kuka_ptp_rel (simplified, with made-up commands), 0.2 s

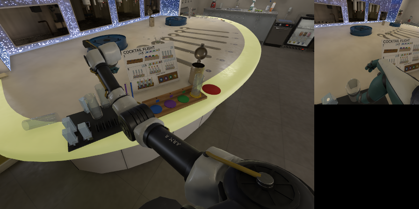R joints 67 -4 52 -9 -72 53, 760 -196 228, 32 38 -87, 76 -65 -1, 76, tips 15 1 124, 24 92 126, 7 92 125, -10 40 66, -22 39 60. Torso joints 405. Base. Head -35 41. Camera 67 -52 595, 60 -43 -67, -58 -81 1

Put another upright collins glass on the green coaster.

PTP_REL {A1 2.48, A2 -1.38, A3 -5.76, A4 0.39, A5 3.75, A6 -0.37}
GRIP(76.7)
